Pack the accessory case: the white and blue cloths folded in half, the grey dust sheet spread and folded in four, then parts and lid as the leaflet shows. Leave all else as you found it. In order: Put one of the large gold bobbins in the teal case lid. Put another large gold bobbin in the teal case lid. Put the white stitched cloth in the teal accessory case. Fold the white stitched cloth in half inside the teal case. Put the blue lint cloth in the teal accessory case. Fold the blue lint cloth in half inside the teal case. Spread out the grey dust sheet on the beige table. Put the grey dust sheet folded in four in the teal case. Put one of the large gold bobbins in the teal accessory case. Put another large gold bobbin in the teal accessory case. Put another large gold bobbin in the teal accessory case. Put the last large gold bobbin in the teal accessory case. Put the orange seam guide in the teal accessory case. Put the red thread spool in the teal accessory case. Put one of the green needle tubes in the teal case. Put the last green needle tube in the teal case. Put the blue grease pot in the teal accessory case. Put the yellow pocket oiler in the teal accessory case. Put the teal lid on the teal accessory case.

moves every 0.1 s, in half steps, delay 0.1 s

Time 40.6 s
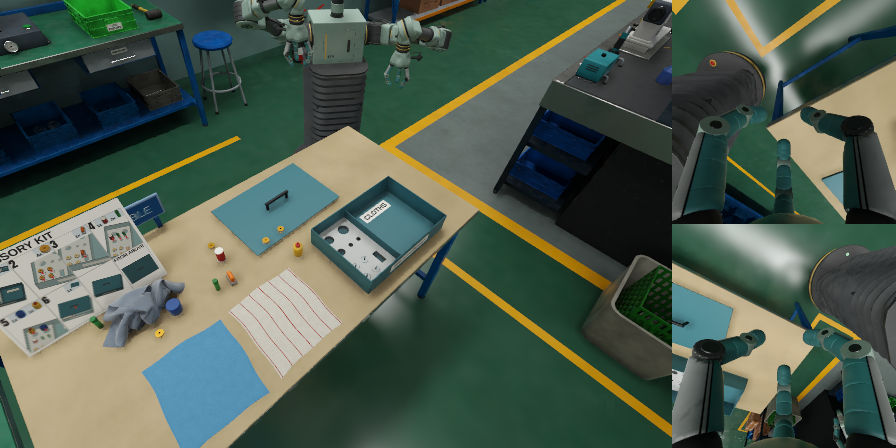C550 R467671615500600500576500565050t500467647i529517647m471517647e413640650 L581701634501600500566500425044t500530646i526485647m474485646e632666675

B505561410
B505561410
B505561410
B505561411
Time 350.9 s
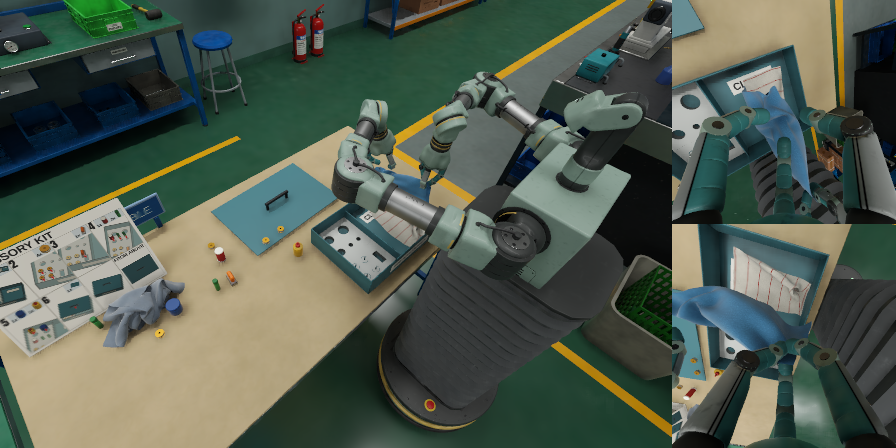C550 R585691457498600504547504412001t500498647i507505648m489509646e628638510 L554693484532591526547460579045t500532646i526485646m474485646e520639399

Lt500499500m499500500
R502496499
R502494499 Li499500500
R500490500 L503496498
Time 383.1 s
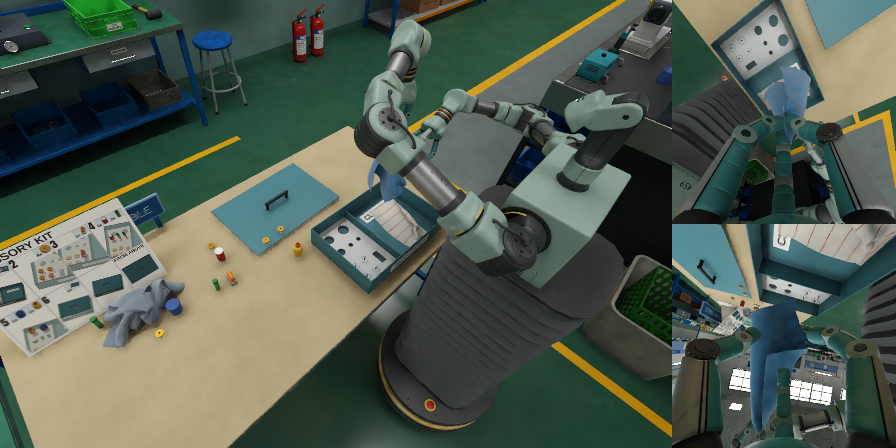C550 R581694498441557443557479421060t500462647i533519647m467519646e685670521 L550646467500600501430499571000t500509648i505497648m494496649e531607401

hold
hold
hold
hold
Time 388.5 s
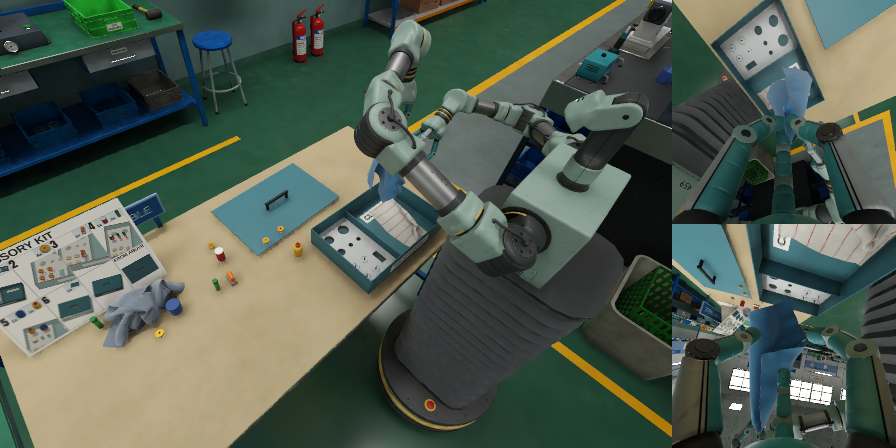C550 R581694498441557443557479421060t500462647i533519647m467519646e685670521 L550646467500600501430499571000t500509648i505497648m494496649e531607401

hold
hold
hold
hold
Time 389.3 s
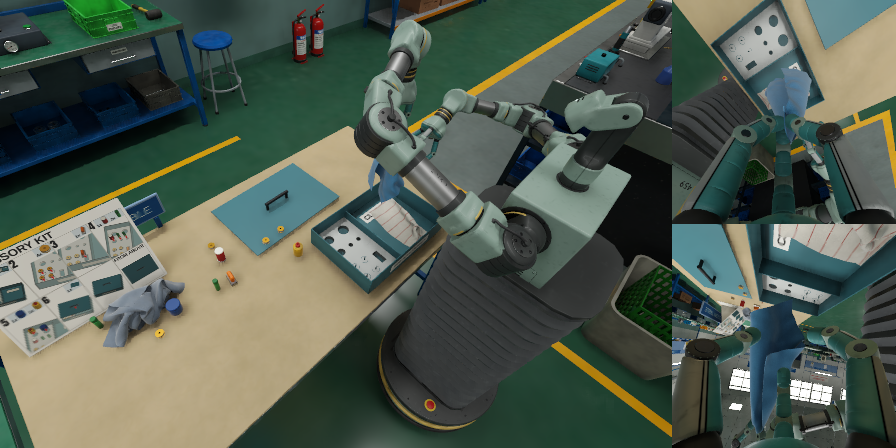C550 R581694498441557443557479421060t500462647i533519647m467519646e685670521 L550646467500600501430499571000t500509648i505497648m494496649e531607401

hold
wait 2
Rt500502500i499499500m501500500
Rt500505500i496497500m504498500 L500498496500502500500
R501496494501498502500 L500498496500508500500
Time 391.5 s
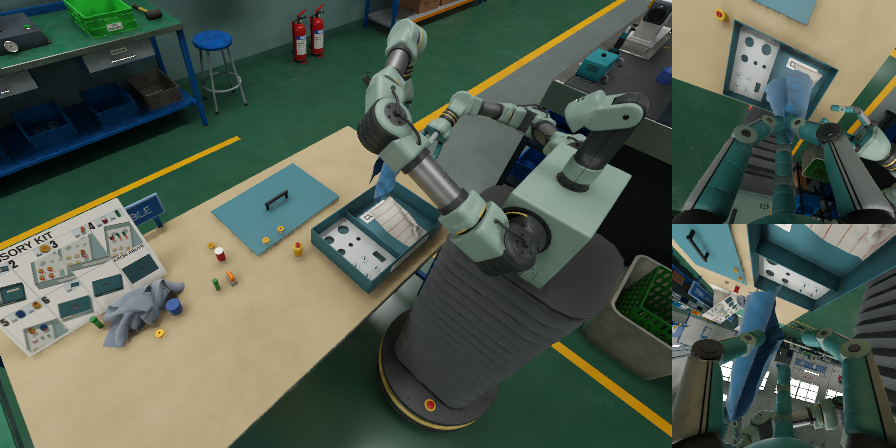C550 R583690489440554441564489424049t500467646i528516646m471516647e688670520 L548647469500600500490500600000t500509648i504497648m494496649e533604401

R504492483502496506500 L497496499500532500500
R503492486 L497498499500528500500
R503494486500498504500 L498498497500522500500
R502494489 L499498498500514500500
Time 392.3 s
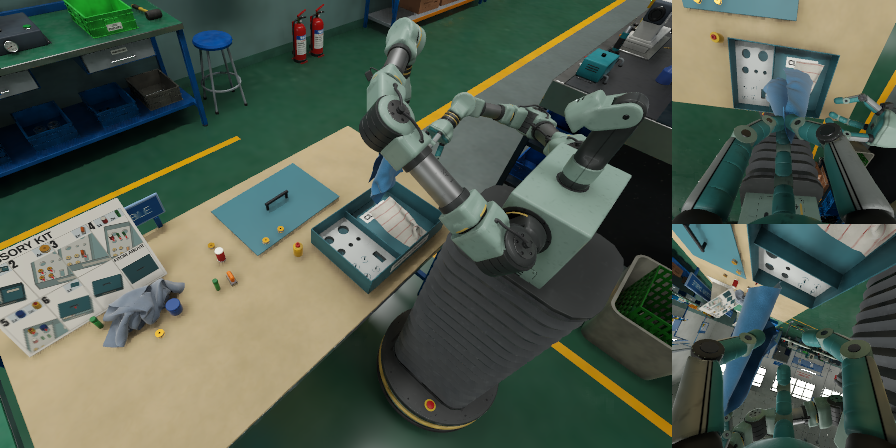C550 R584689486439553440566492426049t500467646i528516646m471516647e689671520 L548646469500600500513500599000t500509648i504497648m494496649e534603401

hold
hold
hold
hold
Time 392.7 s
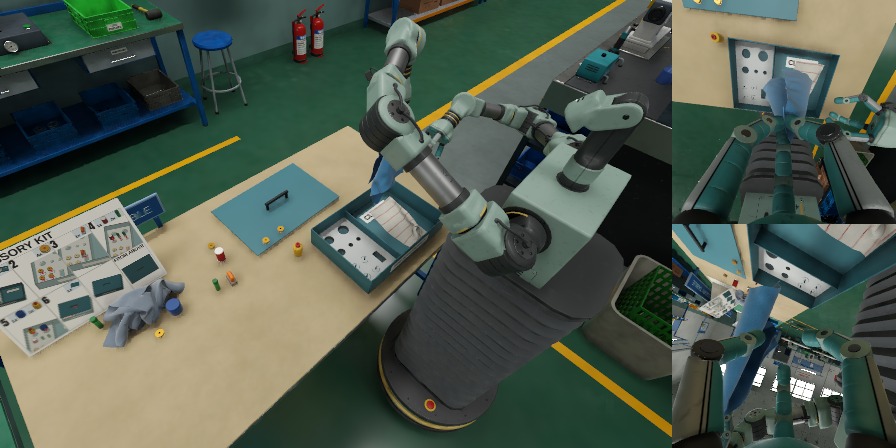C550 R584689486439553440566492426049t500467646i528516646m471516647e689671520 L548646469500600500513500599000t500509648i504497648m494496649e534603401

hold
hold
hold
hold
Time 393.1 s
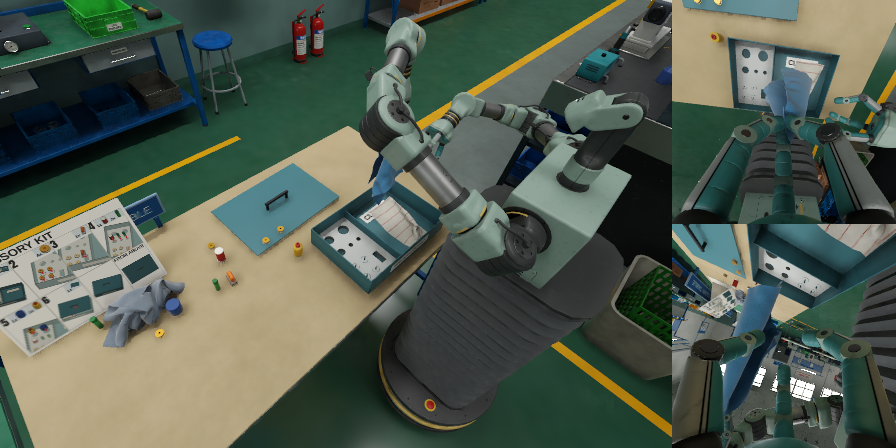C550 R584689486439553440566492426049t500467646i528516646m471516647e689671520 L548646469500600500513500599000t500509648i504497648m494496649e534603401

hold
hold
hold
hold
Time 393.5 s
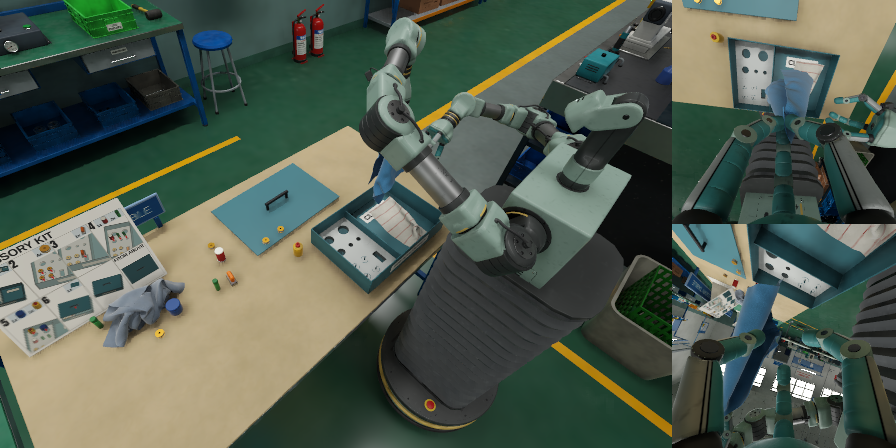C550 R584689486439553440566492426049t500467646i528516646m471516647e689671520 L548646469500600500513500599000t500509648i504497648m494496649e534603401

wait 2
Rt500503500i498499500m503499500
R498496494t500505500i496498500m504498500
R495494489497502502500t500502500i499500500m501499500
R488492481492502503500t500507498i491495497m510494497
R483488473487504506500t500501500i499499500m502499500
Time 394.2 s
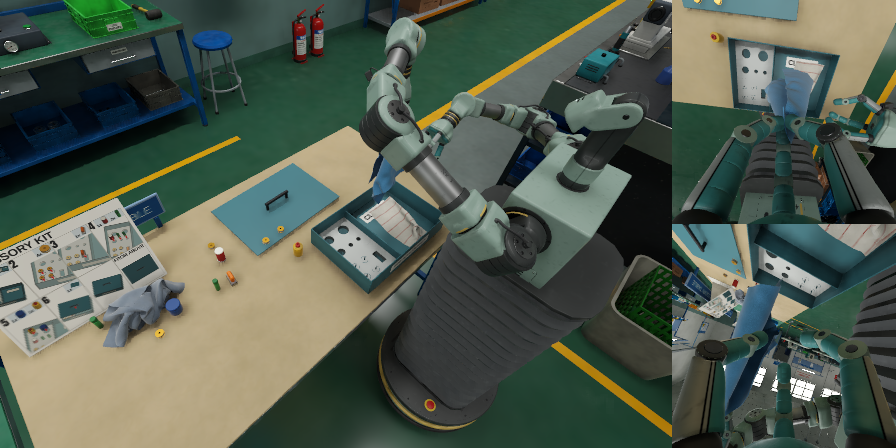C550 R584689486439552440566492426043t500471646i525515646m474515647e689671520 L548646469500600500513500599000t500509648i504497648m494496649e534603401

R476484466483506506500t500507498i492495497m509495497
R472482461481508507500t500498501i503501501m497502501
R470482457480510506500t500498501
R471484459480508506500i504503502
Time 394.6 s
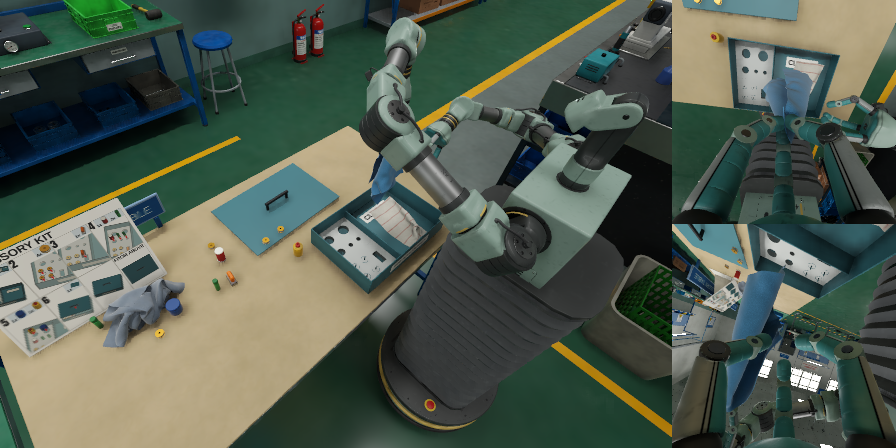C550 R580687481436545438564488424031t500475645i520511644m480511645e687674519 L548646469500600500513500599000t500509648i504497648m494496649e534603401

R471486459482508505500
R475490464486506504500
R476496470490504504500 L501498497
R478502473
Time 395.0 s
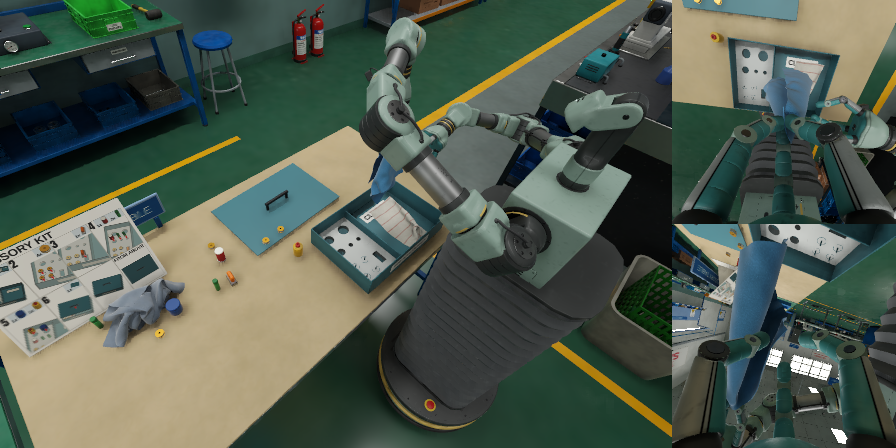C550 R575684475432536437561482423039t500472646i524514646m476514646e683679518 L548646469500600500513500599000t500509648i504497648m494496649e534603401

R479506475
R479506475
R480506477
R480506477
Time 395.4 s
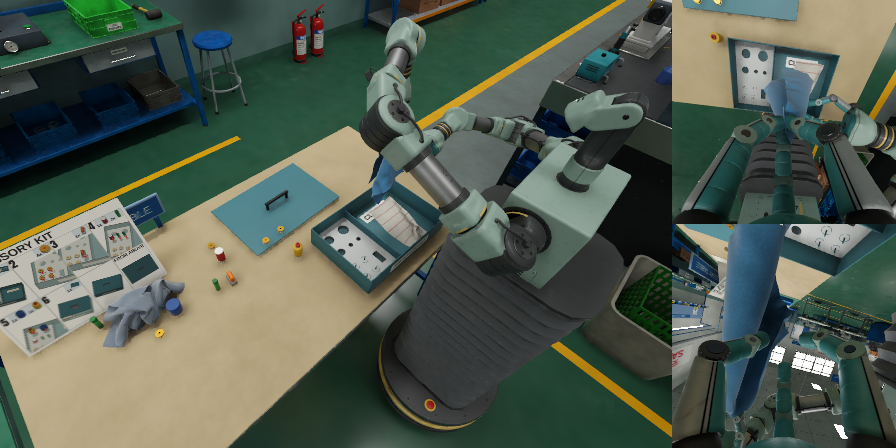C550 R571685472431534436561480423039t500472646i524514646m476514646e680681517 L548646469500600500513500599000t500509648i504497648m494496649e534603402

R482508479
R485506481
R489504486
R492502488
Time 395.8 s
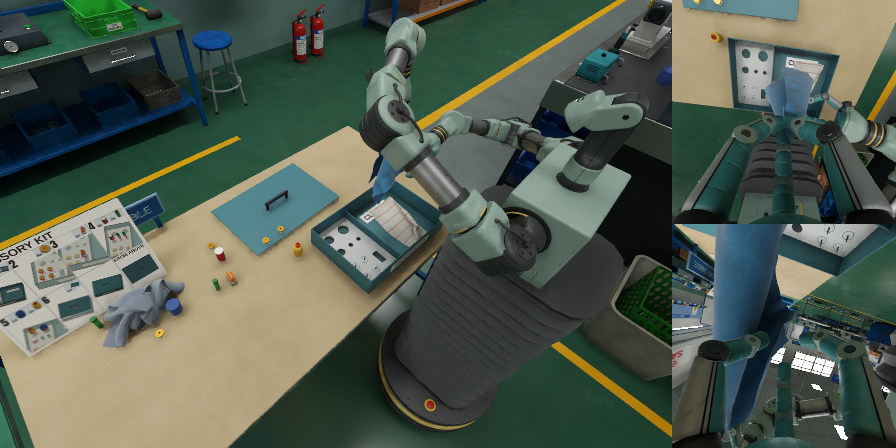C550 R568687469431534436561480423039t500472646i524514646m476514646e676682517 L548646469500600500513500599000t500509648i504497648m494496649e534603402

hold
hold
hold
hold
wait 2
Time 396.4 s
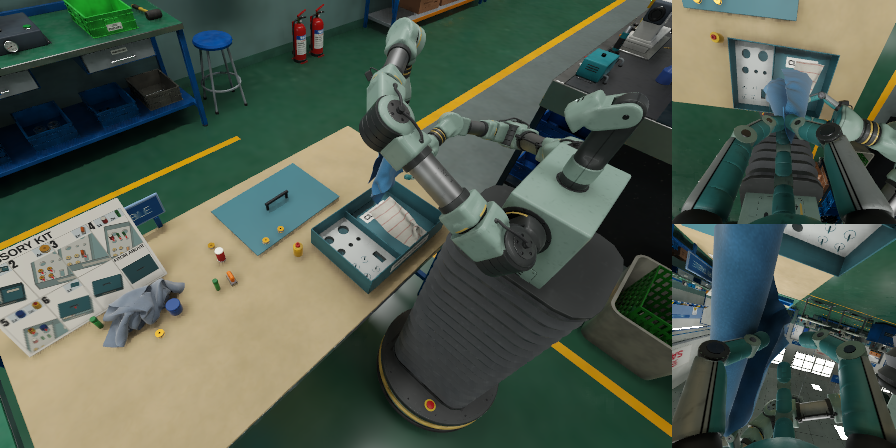C550 R567688467431534436561481423039t500472646i524514646m476514646e675683517 L548646469500600500513500599000t500509648i504497648m494496649e534603402

hold
Rt500504500i497498500m503498500
R498498497t500505500
Rt500505500i496497500m504498500
R496498498t500505500i496497500m504498500
R496498498t500505500i496498500
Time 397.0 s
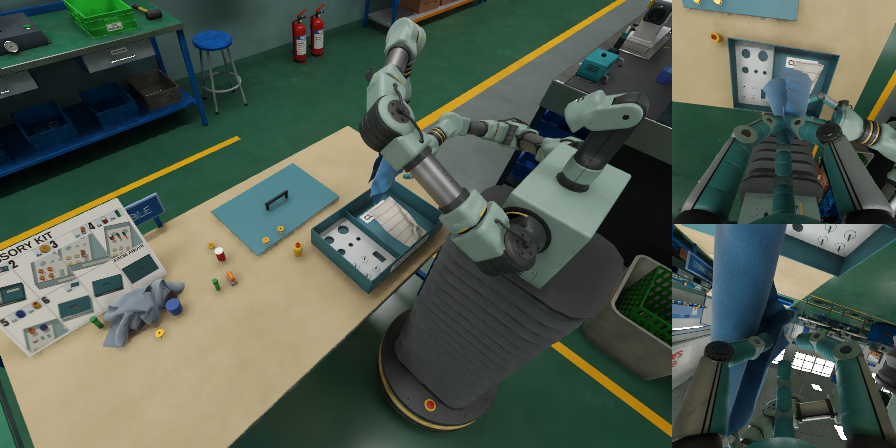C550 R566688468431534436561480423031t500478646i521512646m479512646e675683517 L548646469500600500513500599000t500509648i504497648m494496649e534603402

Rt500505500i496498500m504498500
R497498495t500505500i496498500m504498500
R497498495t500505500i496498500m504498500
Rt500505500i496498500m504498500
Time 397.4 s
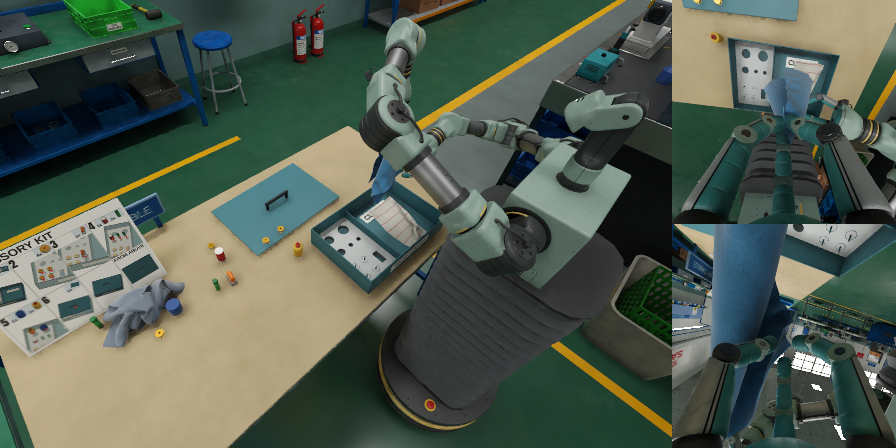C550 R566688468431534436561480423019t500484646i516509646m484510646e674683517 L548646469500600500513500599000t500509648i504497648m494496649e534603402

R498498497t500505500i496497500m504498500
R498500497t500505500i496497500m504497500
R498500497t500505500i496497500m504497500
R498498497t500505500i496498500m504497500
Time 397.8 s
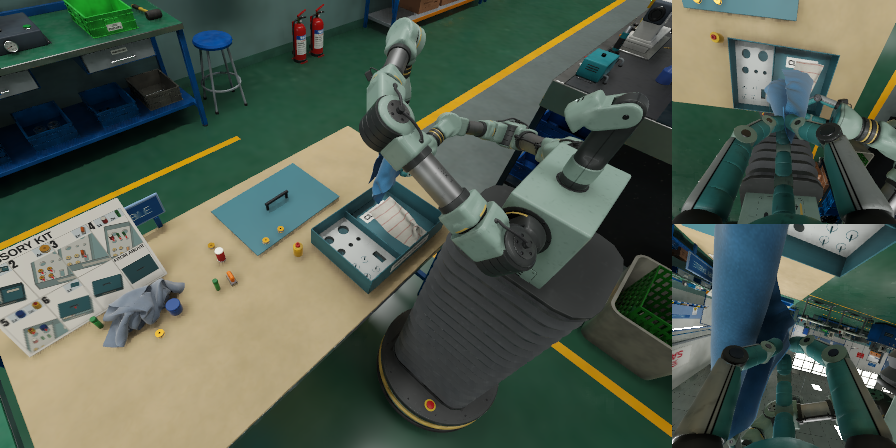C550 R565688468431534436561481423008t500491647i511506647m488507646e674683516 L548646469500600500513500599000t500509648i504497648m494496649e534603402

Rt500505500i495498500m504498500
Rt500505500i495497500m504497500
R500498496t500506499i494496499m505497499
Rt500503499i493495499m506496499
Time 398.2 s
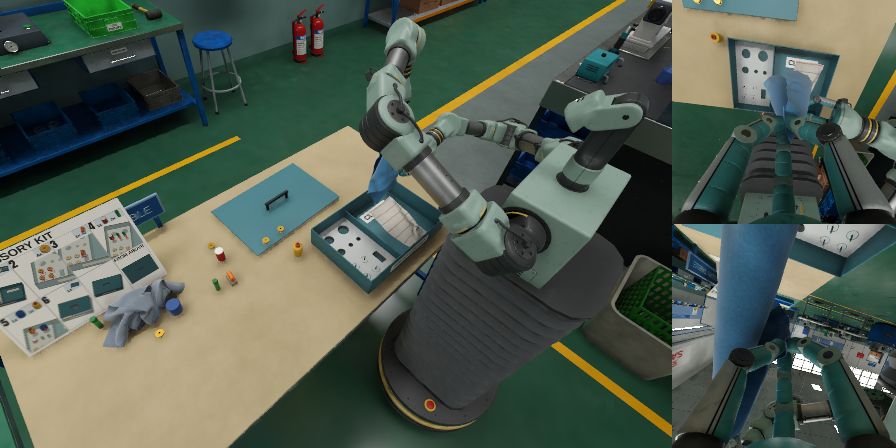C550 R565688468431534436561480423003t500493648i509506649m491506648e673683516 L548646469500600500513500599000t500509648i504497648m494496649e534603402

Ri497497498m507495499
Rt500505498i495496497m504497498
Rt500510495i489494493m509495494
Rt500514493i483491491m514492491
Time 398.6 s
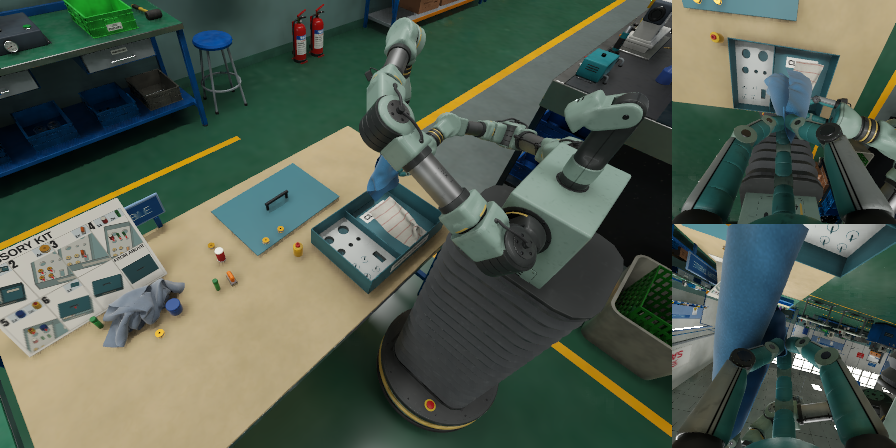C550 R565688468431534436561480423002t500493649i509506649m492505649e673683516 L548646469500600500513500599000t500509648i504497648m494496649e534603402

Rt500516491i480488487m517489488
hold
Ri481488488
hold
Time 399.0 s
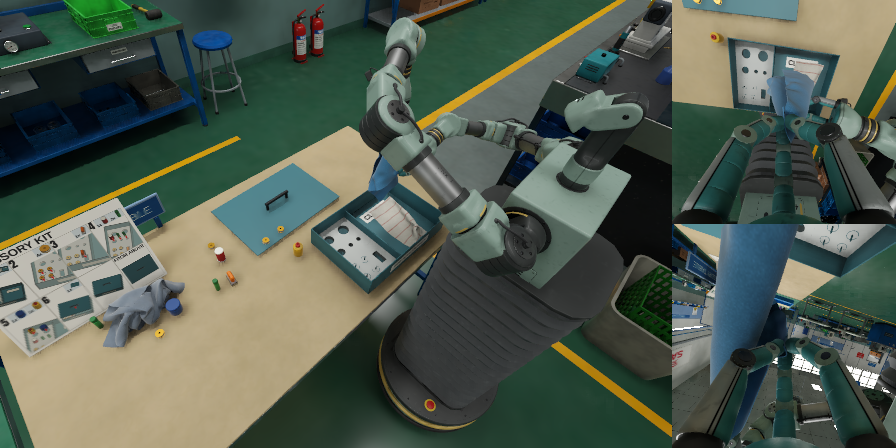C550 R565688468431534436561480423001t500494648i508505649m492505648e673683516 L548646469500600500513500599000t500509648i504497648m494496649e534603402

hold
hold
hold
hold
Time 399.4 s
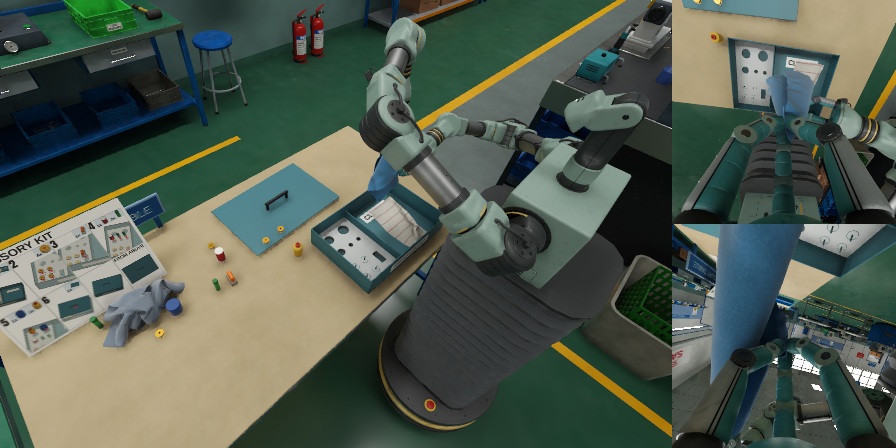C550 R565688468431534436561480423001t500494648i508505649m492505648e673683516 L548646469500600500513500599000t500509648i504497648m494496649e534603402

hold
hold
hold
hold
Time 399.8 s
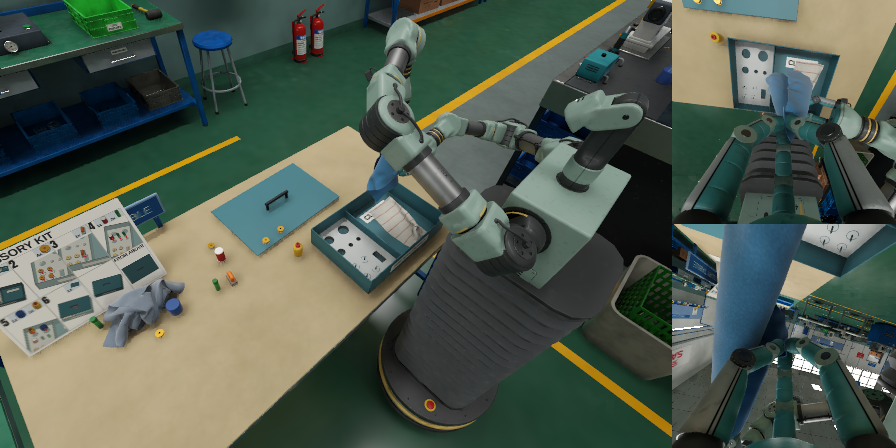C550 R565688468431534436561480423001t500494648i508505649m492505648e673683516 L548646469500600500513500599000t500509648i504497648m494496649e534603402

hold
hold
hold
hold
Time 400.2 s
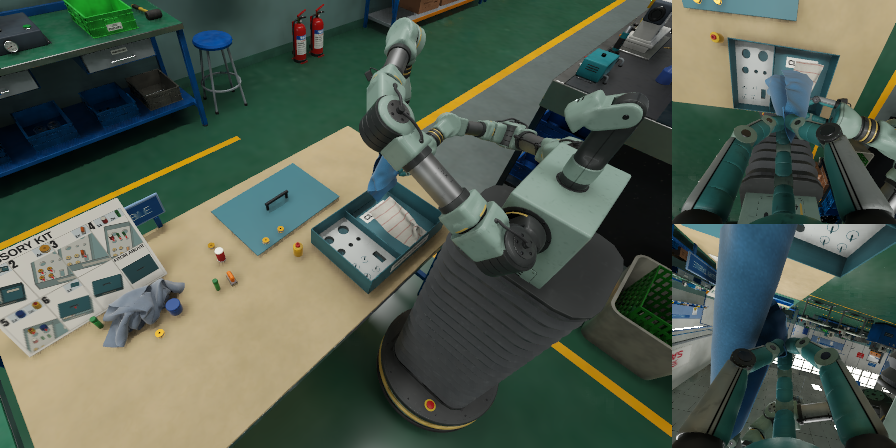C550 R565688468431534436561480423001t500494648i508505649m492505648e673683516 L548646469500600500513500599000t500509648i504497648m494496649e534603402

hold
hold
hold
hold
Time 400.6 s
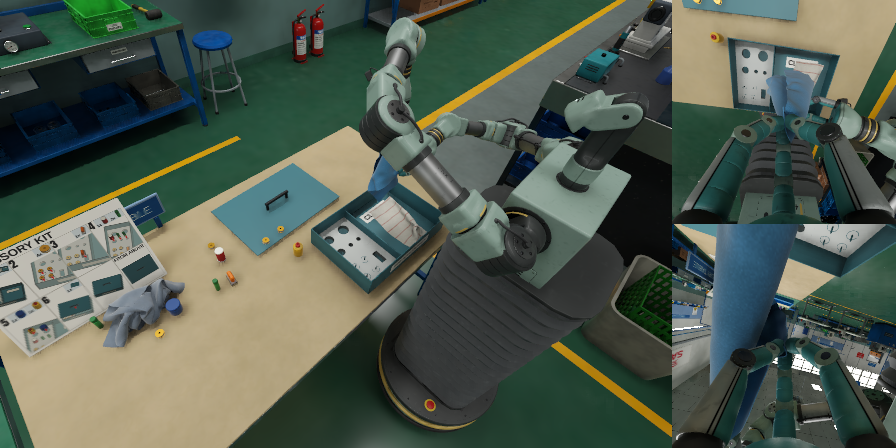C550 R565688468431534436561480423001t500494648i508505649m492505648e673683516 L548646469500600500513500599000t500509648i504497648m494496649e534603402

hold
hold
hold
hold
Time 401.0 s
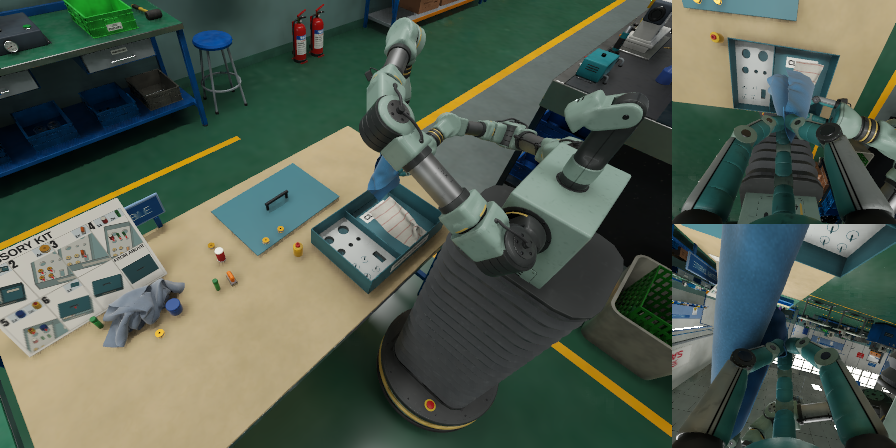C550 R565688468431534436561480423001t500494648i508505649m492505648e673683516 L548646469500600500513500599000t500509648i504497648m494496649e534603402

hold
hold
hold
hold
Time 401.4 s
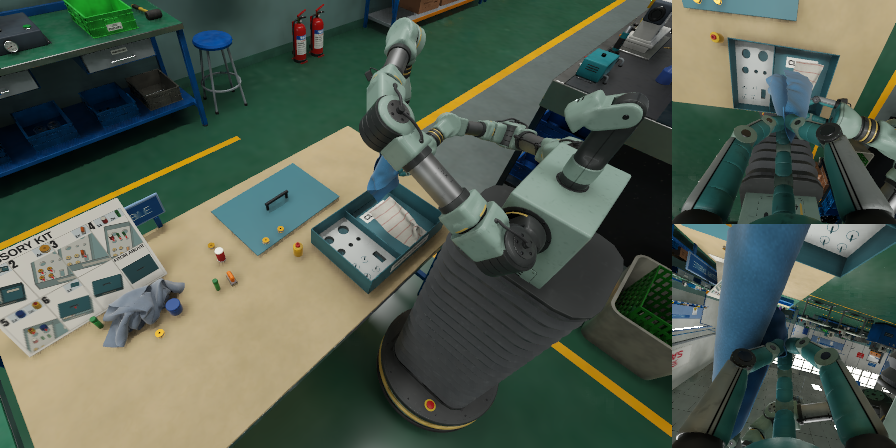C550 R565688468431534436561480423001t500494648i508505649m492505648e673683516 L548646469500600500513500599000t500509648i504497648m494496649e534603402

hold
hold
hold
hold
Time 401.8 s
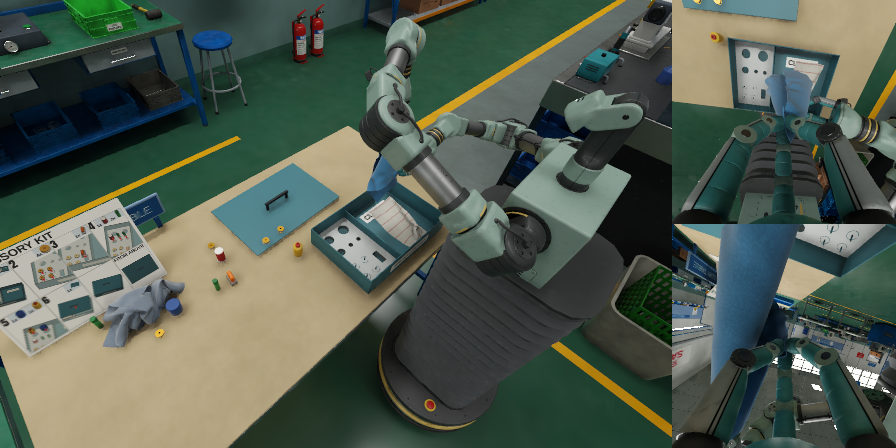C550 R565688468431534436561481423001t500494648i508505649m492505648e673683516 L548646469500600500513500599000t500509648i504497648m494496649e534603402

hold
hold
hold
hold
